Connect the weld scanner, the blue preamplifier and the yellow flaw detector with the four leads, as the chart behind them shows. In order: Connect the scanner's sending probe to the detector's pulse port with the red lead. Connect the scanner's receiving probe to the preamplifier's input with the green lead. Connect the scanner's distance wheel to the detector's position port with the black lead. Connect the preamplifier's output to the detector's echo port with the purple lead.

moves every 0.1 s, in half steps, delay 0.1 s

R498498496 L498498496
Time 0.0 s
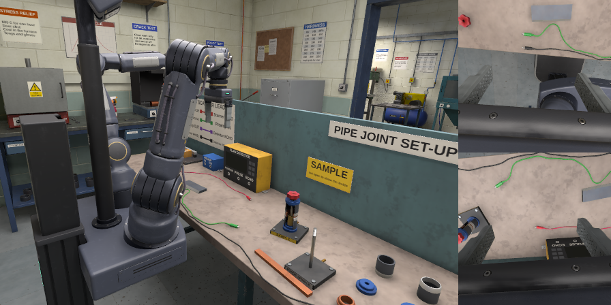C517 R489549507500600499439500579110e473497430 L437551564500600500561500421110e369499525

B499503500
B498512500
B496525500
B495538499
R492500506 B493548499
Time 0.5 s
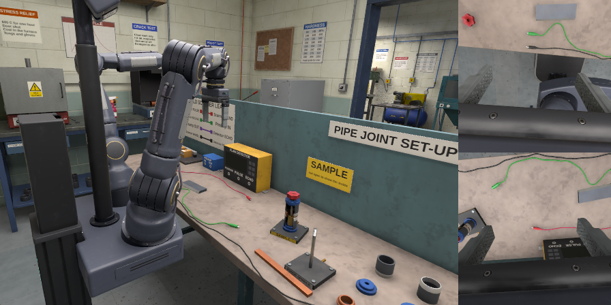C517 R485549510500600500439500579110e470497433 L433551568500600500561500421110e366499528

L496500502 B491557499
B490563499
B490566499
B490566500
B490565500
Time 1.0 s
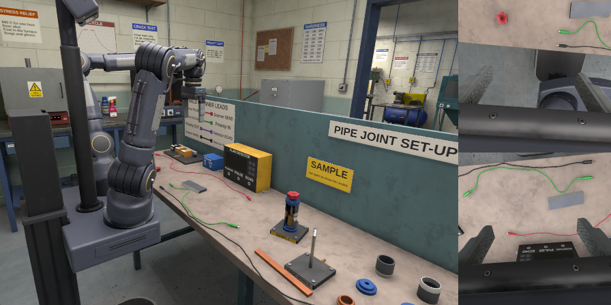C517 R462549533500600499439500579110e448497454 L410551590500600500561500421110e345499549

B491559499
B492552499
B493544499
B495533500
B497520500
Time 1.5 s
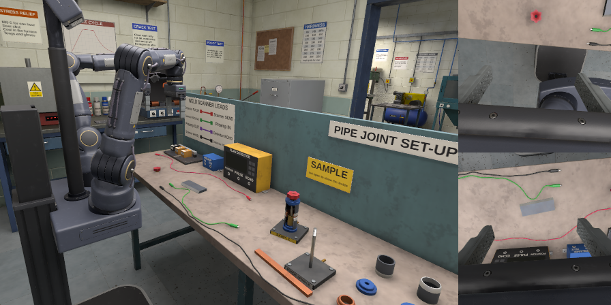C517 R441549552500600499439501580110e426497474 L390551610500600500561500421110e323499570

B499509500
hold
hold
hold
hold
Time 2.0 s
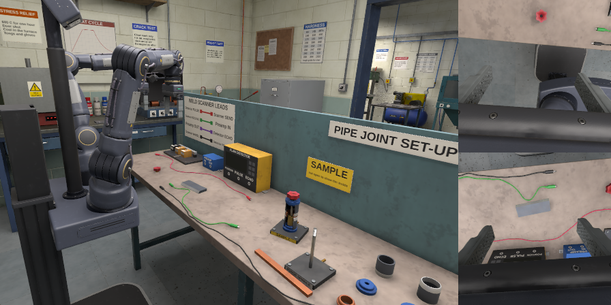C517 R439549554500600499440500580110e423497478 L388551612500600500561500420110e320499574

hold
hold
R501500497500502500460 L500500500500498500460
R515512494501508497460 L500512513504488500460
R530526493499516494460 L501526531507476501460
R545538490500524491500 L502538542510468502500
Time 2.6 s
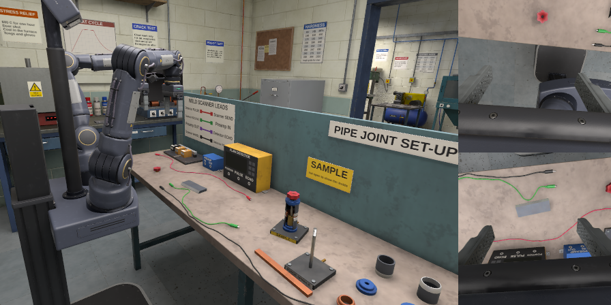C517 R440550554500600499441501581110e423497478 L387552614500600501563501422110e320499574

R549542490499528489500 L504540547512466501500
R554544487499530489460 L504542550512462501460
R553544488499528489463 L502542551512462501460
R555544489498530488500 L503542553513462500466
R553544488498530488500 L504542550513462500500
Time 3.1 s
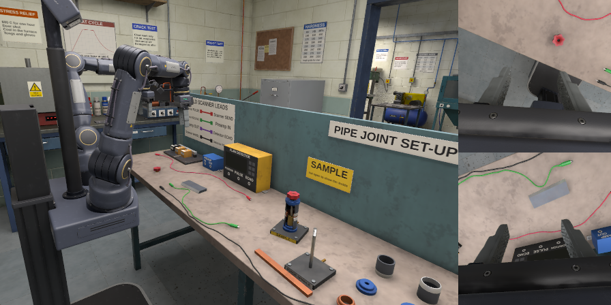C517 R453561552509600497462506592061e424497479 L388563626497600509584508446054e325499578

R554544487501530488500 L502542551512462501500
R554546487501528488500 L501542549512464501500
R553544488499528489500 L503540548513464502500
R553546488499530489500 L503542548513462502500
R553544490499530489500 L502542551512462501500
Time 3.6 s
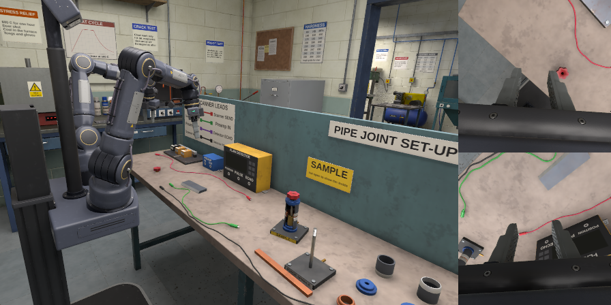C517 R467573550517598492488510599044e426498484 L389574640491598518597513478034e332500584

R554544487498528488500 L502542551513462500500
R554544487498528488500 L502542551513462500500
R554544487501530488500 L501542549512464501500
R553542488501530488500 L500540547512464501500
R552544487499530489500 L501540549512462501500
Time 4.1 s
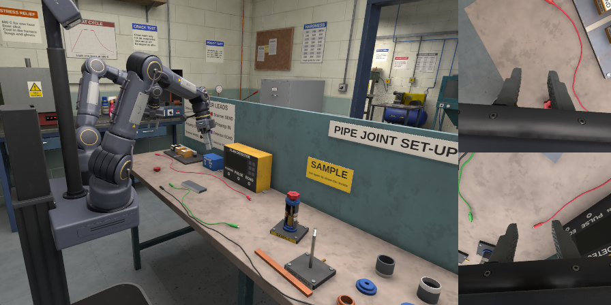C517 R482585547524596486516511598044e429501493 L390585653483596524598514513034e342504593

R553544488499528489500 L503540548512462501500
R553544488499528489500 L503540548513464502500
R552544487499530489500 L500540547514464502500
R552544487499528489500 L502540546513464500500
R550542487500528487500 L502540546512464501500
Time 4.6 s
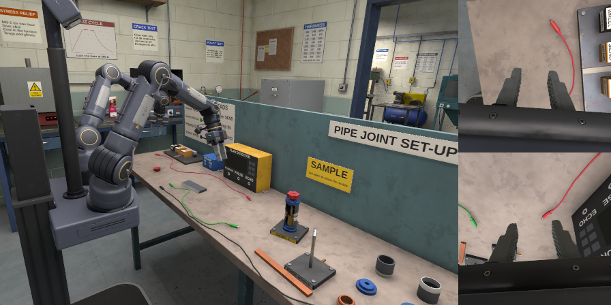C517 R496597545528593477543509590044e434507504 L391597667473593526588512546034e354510602

R552544487500528487500 L500542547512462501500
R551544489499530489500 L502542546512462501500
R552546487499530489500 L502542546512462501500
R552548487499530489500 L502542546512464501500
R550552483499528489500 L499546546513464502500
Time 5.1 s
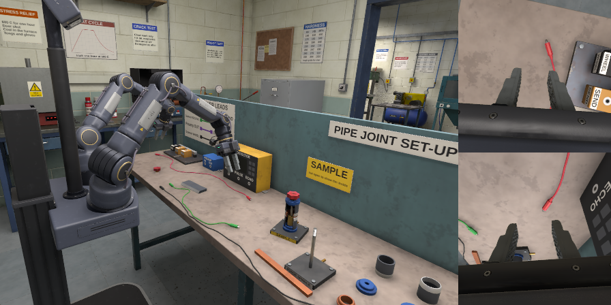C517 R509609542530590468565505576044e441516515 L391608679464590525567507574034e367522610

R544562481499526489500 L495556543513464502500
R536566479498522492500 L491566539510464502500
R520554483499516494500 L486562525508474503500
R509540486 L486552512505484502500
R502520490499502498500 L490528503
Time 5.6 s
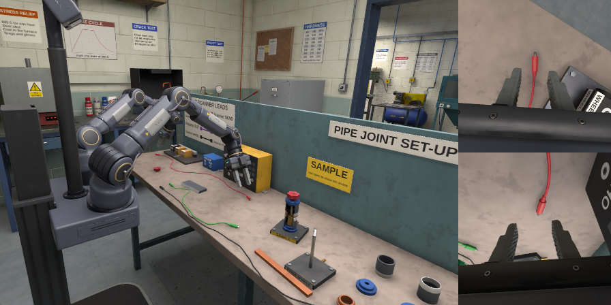C517 R520624538529587460580500560044e448529524 L390623690455587520541501591034e376539619

hold
L501498497500500500500
hold
hold
hold
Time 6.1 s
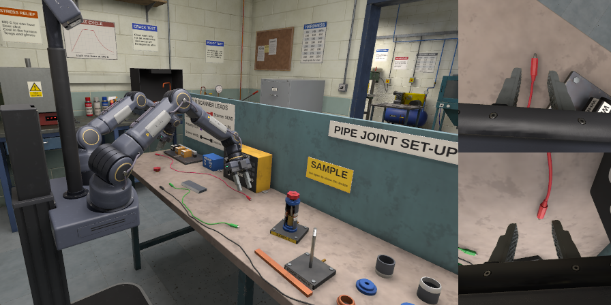C517 R520627537530586459581500559044e449531525 L389627691454587519538500592034e377541620

hold
R498498496 L498496496
L497494495
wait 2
R499498498
hold
R502506495500504500500 L496506500
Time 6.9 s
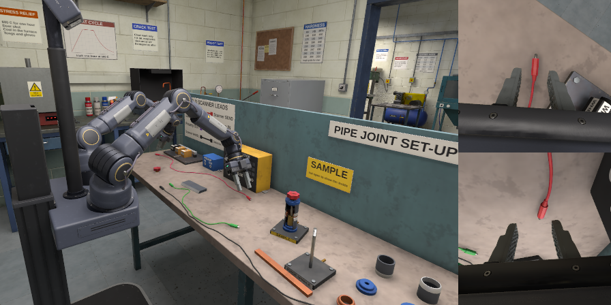C517 R520627537530586459581500559044e449531525 L389627690454587519538500592034e377541620

R508520489502506499500 L487520505e491516514
R514534484500508500500 L480534508e490522516
R512538485500506500500 L477540508
R510536488501504502500 L484538504
R503530492 L489528501
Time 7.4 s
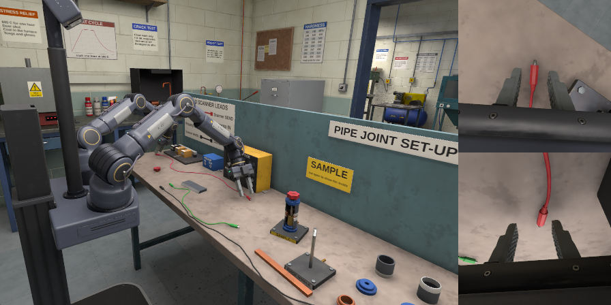C517 R522634535528586458583500555044e452535526 L385634692454587519538500592034e375544622

R500518496 L497516499
R498508496 L499506498
hold
hold
R499498498500500500460 L499498498500500500466
R499498498500500500460
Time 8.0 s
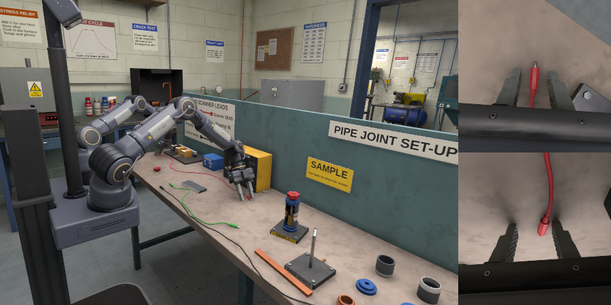C517 R523637534527587458584500555044e453538526 L384637693454587519538500592034e376546623

R499498498500500500460
R499498498502500499460
hold
hold
hold
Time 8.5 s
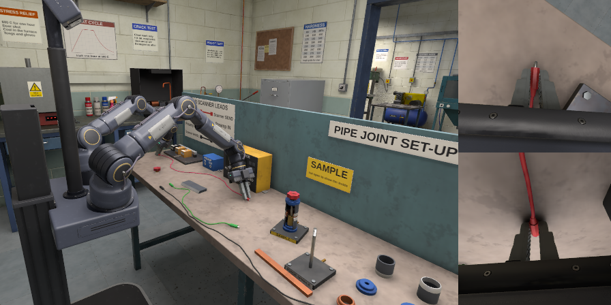C517 R523637534527587459584500555010e453537526 L384637693454587519538500592010e376547624

hold
R497486499500498500500 L502486495498500496500
R494464505500494500500 L506464490498498492500
R489438513500484500500 L513442486496494484500
R485420519500472500500 L519428485492492475500
R482420521499464498500 L524432490490490467500
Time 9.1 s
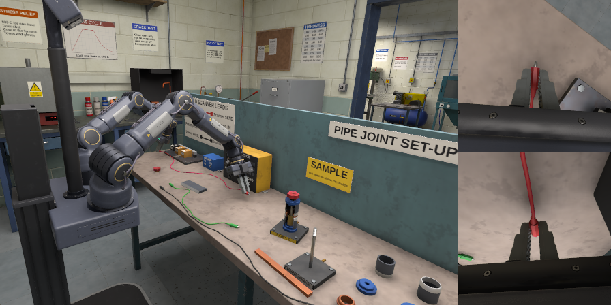C517 R521628536530587461579500561010e451532525 L386630691460590516536499593010e373542622

R482432521499462498500 L524444494490488464500
R482444521500460500500 L525456496489488463500
R483452520500460500500 L525462496489488463500
R483454520500460500500 L524462499492488463500
R482458521500460500500 L524464499492488463500
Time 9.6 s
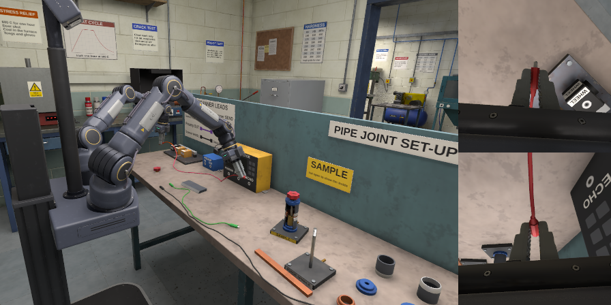C517 R517613542543587474553500585010e442518518 L393617690490599505526498597010e362534622

R478464523500460500500 L524464499490488464500
R475470526500460500500 L527464500490488464500
R471478531500460500500 L528466501492488463500
R466490534500460500500 L532472501494488463500
R467504533500460500500 L533478503496488462500
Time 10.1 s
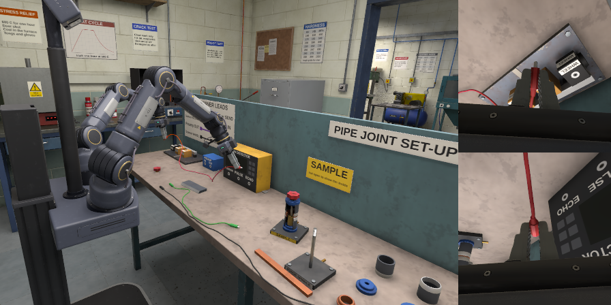C517 R511605550549587490520500598010e437510509 L400609691522598498515499599010e353533624

R469514532502460499500 L538482503496488462500
R472524528503462501500 L541488506496488462500
R474532525501462502500 L544492506498488462500
R475538522500460500500 L544494506500488462500
R477542521500460500500 L544494506501488463500
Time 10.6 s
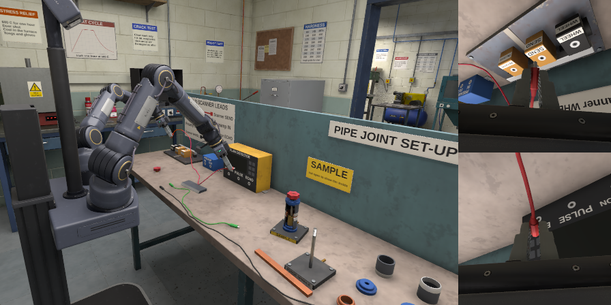C517 R503611558549587508484500599010e436509507 L410606693553585499504499600010e345534626

R481544524500460500500 L542496507500488462500
R489546526500460500500 L540502508500488462500e468532517
R501550531502460499500 L537516506500488462500e464542521
R519548535502466499500 L530532505501490463500e463554524
R531544538501472502500 L520540503502490470500e463558524
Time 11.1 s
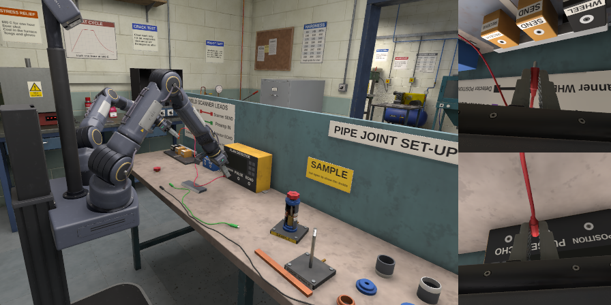C517 R501623565544586525451500587010e442513509 L421608695578563506493500600010e338541629

R535536533501480502500 L510546502501492477500e470556520
R527522522502488499500 L504532498502494486500
L501516497501498493500
hold
hold
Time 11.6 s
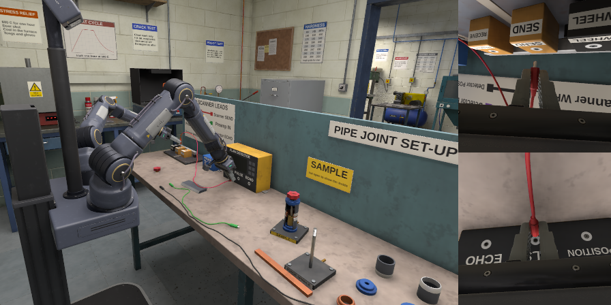C517 R507630572540586530440500580010e453522510 L423616696586550511488500599010e331551633

R501498497
hold
hold
L500498496
hold
hold
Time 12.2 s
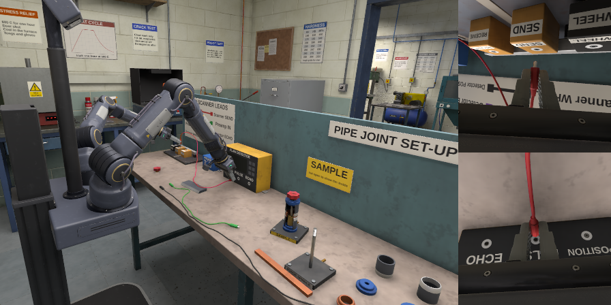C517 R507630572540586530440500580010e453522510 L423616696586550510488500599010e331551633

hold
R507500501 L499506498503500496500
R513502504498498501500 L499514498504500495500
R514502506 L499518498504500495500
R513500507 L501514497
R511498508 L499516498
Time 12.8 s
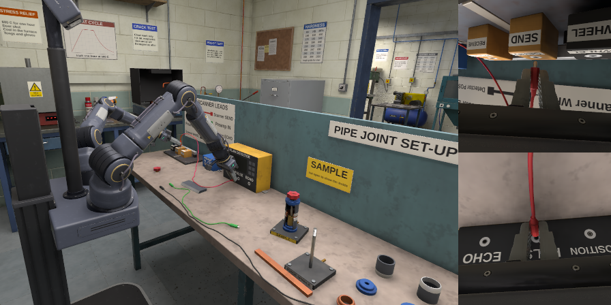C517 R509630573539587530439500580010e455523509 L423619696587548512488498599010e330554634

R514498509 L499518498
R516498510 L499522498
R520498512 L499528498
R524498515 L499532498
R527498517 L499540498
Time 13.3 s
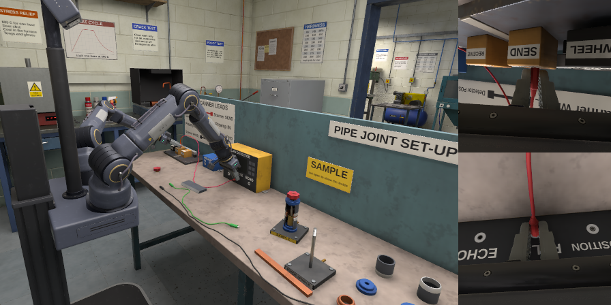C517 R512630575538588529439500580010e458526509 L423622696588546512488498599010e329558635

R530500518 L499542498
hold
hold
R526498516
R520498512 L501530497
R512498505 L501518497
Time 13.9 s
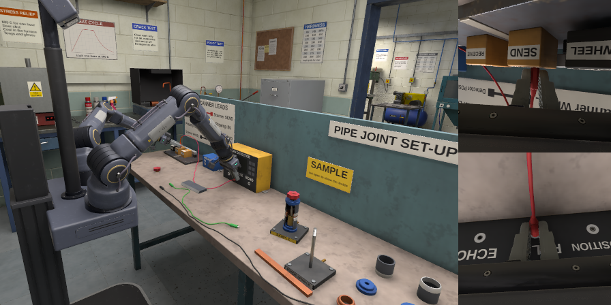C517 R512630575537589528439500580010e460528509 L423622696589544512488497599010e329560635

R504498500 L499506498
R497498495504500495500 L499496498
R497498495 L499494498
hold
hold
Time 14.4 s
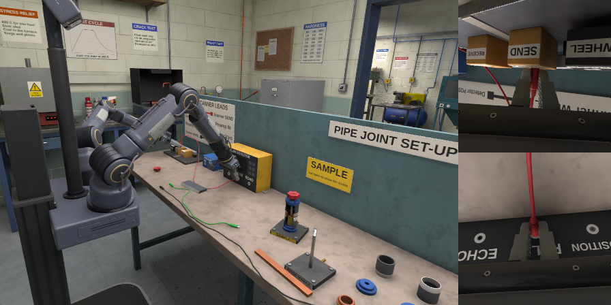C517 R512631575539587530439500580010e457526509 L423622696587548511488499599010e330557635

hold
R497498495500500500524 L499494498502500499524
hold
hold
L499494498500498500500
hold
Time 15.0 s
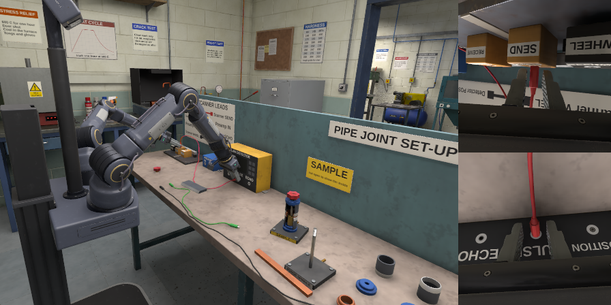C517 R511630575539587530439500580034e457525509 L423622696587547512488498599027e330556634

hold
R499498498 L497498495
R495488494 L480488492501502502500
R490478489500502500500e495486487 L459476483501504506500
R484464479500506500500e487474480 L448470457501510515500
R479456468500508500500 L451470428503516523500
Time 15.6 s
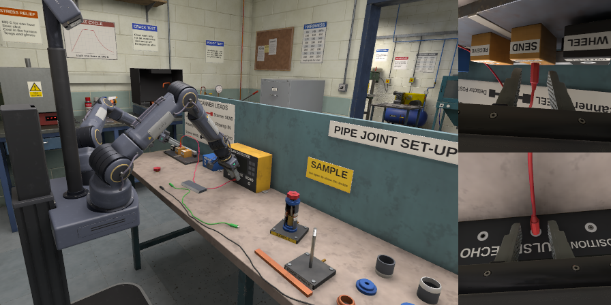C517 R511628574539587530440500580034e456524508 L419620695586549511489498599034e327553633

R479454450500514500500 L475480405504518529500
R481462438500518500500 L499494394503520532500
R486472430500522500500 L516502392504522534500
R490482424500524500500 L519504393504522534500e544438463
R491492423500526500500 L518504396504520534500e546444463
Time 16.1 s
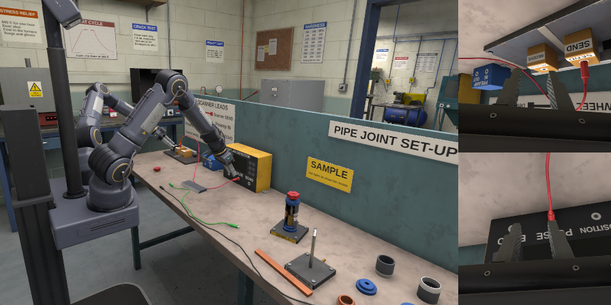C517 R506618562543587524451500587034e448513501 L414616672572569500506494600034e329532623

R494498420500526500500 L519502393504522534500
R497500420500526500500 L519502393504522534500
R496500419500526500500 L518502391504522534500
R494500420498526501500 L517502394507520535500
R494498420500526500500 L517502394507520535500
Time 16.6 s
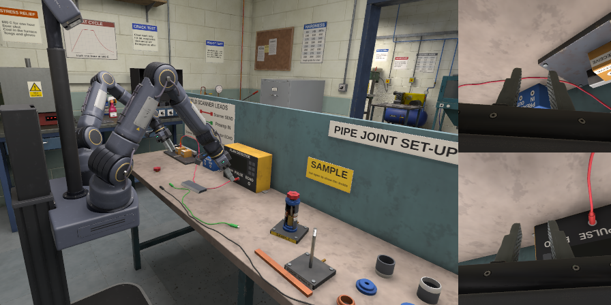C517 R505617542548587514472500596034e440507497 L419618646548587492526495596034e342518613

R497500420500526500500 L518502396509520534500
R495500421500526500500 L518500396511522530500
R494500420498526501500 L520500395516522530500e556480457
R493500422500526500500 L519500398516520530500e559484458
R495498421500526500500 L519500402518520529500
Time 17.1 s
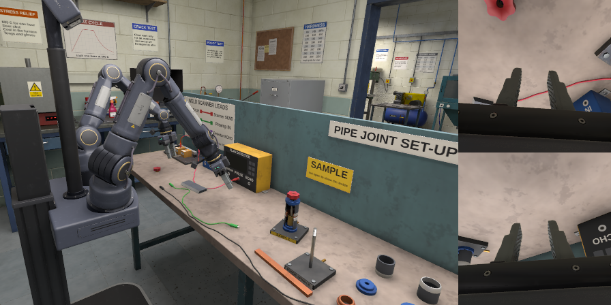C517 R504617521550587503495500600034e435504494 L424618619519598495545496589034e356510601

R495498421500526500500 L519500402519520528500
R494500420498526501500 L518498400520522526500
R492500421498526501500 L519498402520520526500
R492500421500526500500e500496487 L519498402521520527500
R493504422499526498500e502498490 L521498401521520527500
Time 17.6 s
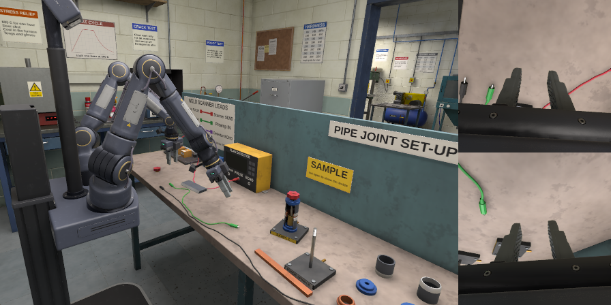C517 R502617501548587491518500598034e432502491 L429618594495599511561495579034e373508587

R497510425499526498500e508504503 L520498404520522526500
R499518428500526500500e515510515 L516502406520522526500
R503528440500522500500 L513514417520520526500
R504538455498518501500 L509530427519518524500
R505536475498510501500 L503542458514514518500
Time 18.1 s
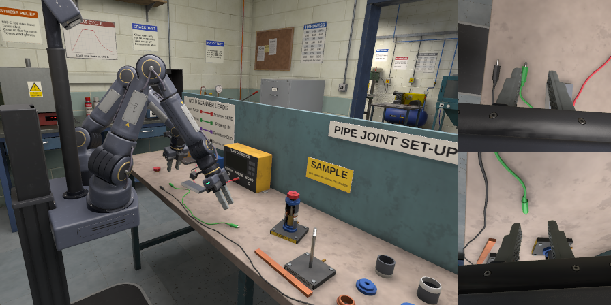C517 R502621482546587481540499592034e435503493 L434619570476592532576497565034e392513568

R503528489500506500500 L495546487508510511500
R501512497 L493528504
L495510503
R497498499
hold
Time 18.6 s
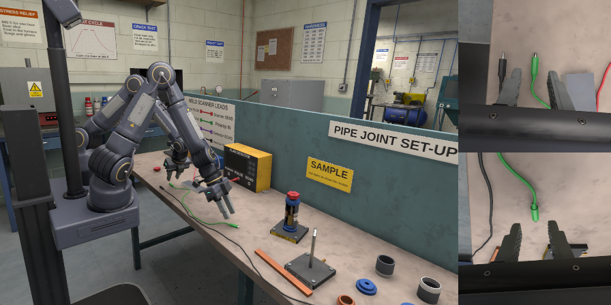C517 R504627479544587478545500589034e440508501 L434627565470586540581500559034e401520560

hold
hold
R497498504 L496500502
L496500505
R497498504
hold
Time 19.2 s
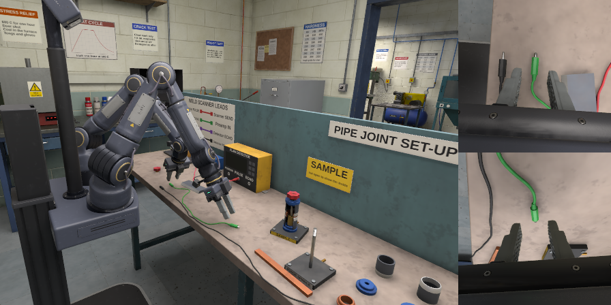C517 R504628479544587478545500589034e440508501 L434628565470587540581500559034e401520560

hold
hold
R506510495 L490512507e505506509
R515524490 L485526515e508510511
R517534489 L483536520e512514510
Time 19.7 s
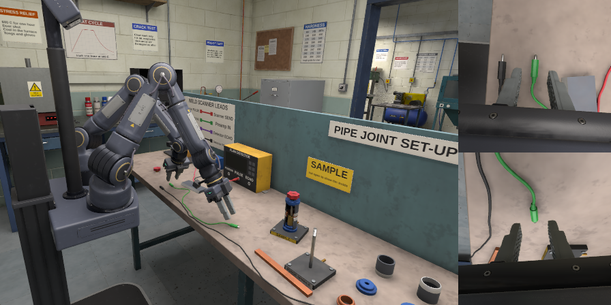C517 R505629479544587478545500589034e441509502 L433629566470587540581500559034e401520561

R513534491499502498500 L488536515e514516506
R508528494 L489530510e513516502
R502522499 L496522505e512512501
Le506508499
R497502499 L497504499
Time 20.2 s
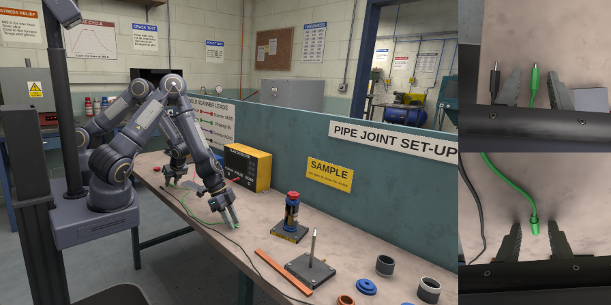C517 R508637477545587477545500589034e447518512 L431637569470587540581500559034e404523562

L497500499
R497498499500498500466 L497498499502498499466
R498498501
R498498501500500500500 L498498501500500500500
hold
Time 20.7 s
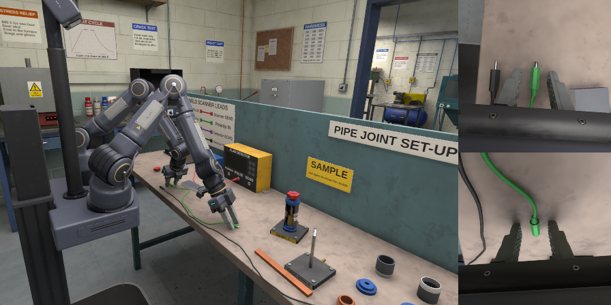C517 R508637477545587477545500589034e448519512 L431637569470586541580500560032e405524562

hold
hold
R497498499
hold
R496494500 L497496499
R494474505 L500482496499500498500
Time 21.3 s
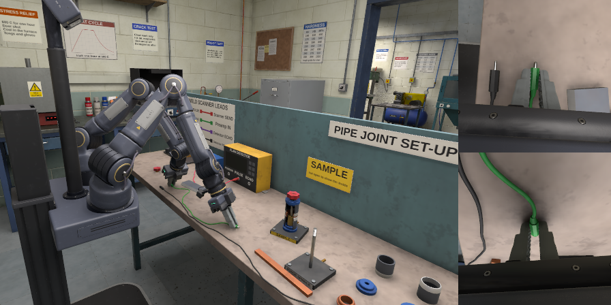C517 R508637477545587477545500589010e448519512 L431637569470586540580500560010e405524562

R490450512500498500500 L503464494498498496500
R487420523500494500500 L504438495495494494500
R482400530500490500500 L505422502491490491500
R480392540499486498500 L504412512486488487500e437450544
R480392544499484498500e432452375 L501412520483486484500
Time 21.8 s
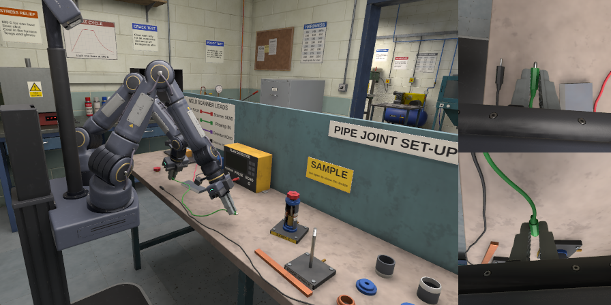C517 R506622481545587479542500591010e438505493 L433626568472589536578499563010e397517564

R479398554500482500500 L499416528482484482500
R478406561500480500500 L499420532482482482500
R472424576500480500500 L501426536481482481500
R464440591500480500500 L500434543481482481500
R461462602500480500500 L499446550483482480500
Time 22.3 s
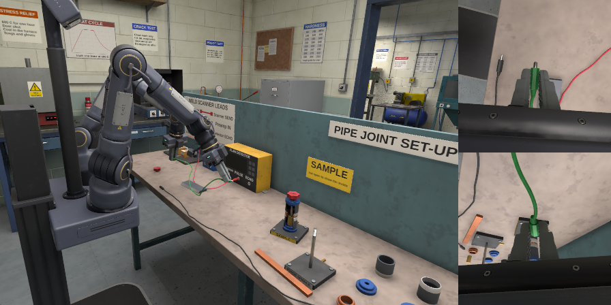C517 R500598496548587487526500597010e423497467 L433605575483597518568498573010e378506576

R457480608500480500500 L498454557483482477500
R455492609500480500500 L498468564483482477500
R455498609500480500500 L499478571483482477500
R455500609500482500500 L500486577486482478500
R458500610500482500500 L500492581488482477500
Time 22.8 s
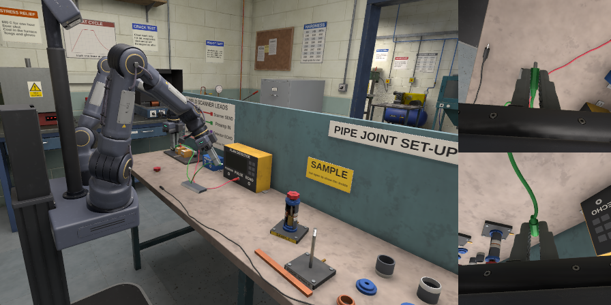C517 R489593523550587495508501600010e422496475 L434594590501600501555499584010e362503585

R457500608502480499500 L499498584487482475500
R455500609503480501500 L498498587487482475500
R455498609501482502500 L499496589489482474500
R457498608500482500500 L501496588491482473500
R457500608500480500500 L501496588492482472500
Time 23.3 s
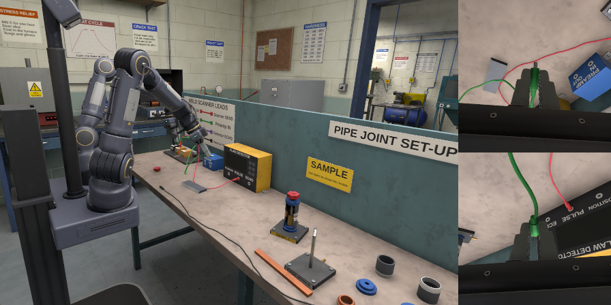C517 R478593552550587504492500600010e420498492 L434593613523597491540499591010e354504592

R456500606502480499500 L500496586493482474500
R457498608502480499500 L501494588493482474500
R457498608502482499500 L501496588493482474500
R457498608500482500500 L501496588494482471500
R456500606501482502500 L501496588494482471500e482528543
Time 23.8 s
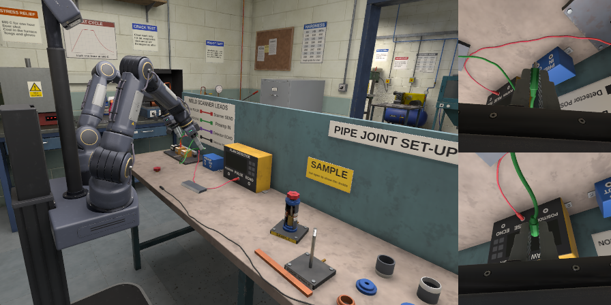C517 R467593581549586512475501597010e417503509 L434593636546588490525498597010e349508599

R459508603501480502500 L500496586495482473500e482532543
R460520600502480499500 L501498583495482473500
R462540596502478499500 L501504583497482472500
R466560586502478499500 L500512581497482472500
R474580568502480499500 L500522574497482472500
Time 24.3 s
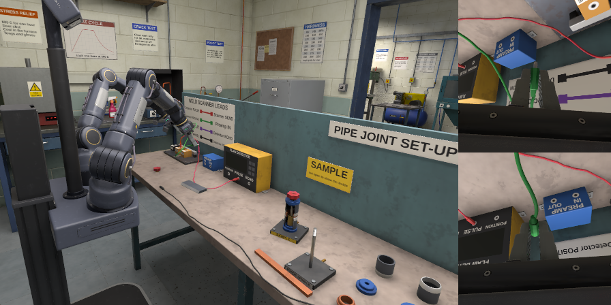C517 R456598608546587520459501591010e416514526 L434593659568574496508498600010e345516610

R479594559502480499500 L501534572499482471500
R491600552501482502500 L500550565500482473500
R503594548501482502500 L500560552501484477500
R517582545500486500500 L501564536501486481500
R528564540502490499500 L499558519502490487500
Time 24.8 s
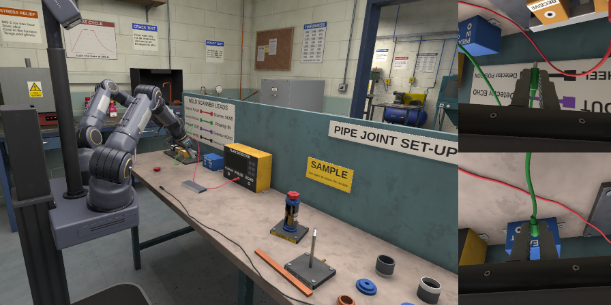C517 R453621625541587527444501583010e417531541 L434604678583556506492500600010e340531623

R534548534502494499500 L499550507501494493500
R534530525503496501500 L500538500500496496500
R520514512 L501520497501498497500
hold
hold
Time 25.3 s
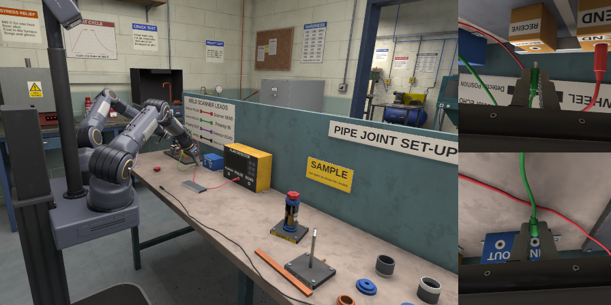C517 R460633633539587530439500579010e423544547 L434616681586550512487500599010e337542629

L500498496
hold
hold
L500496496
R502498495 L502496495
L502496495
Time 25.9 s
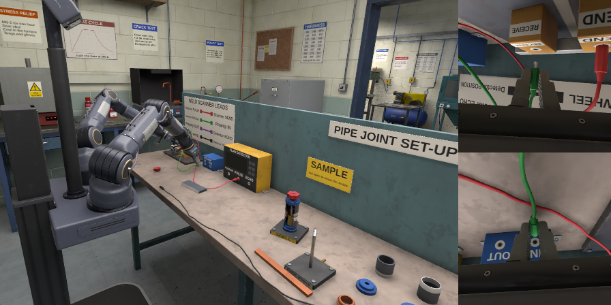C517 R460633633540587530439500579010e423544547 L434616680586550511487500599010e337542629

hold
hold
R506498503 L501506497499500498500
R514496506498498501500 L501516497
R518498509 L499520498499500498500
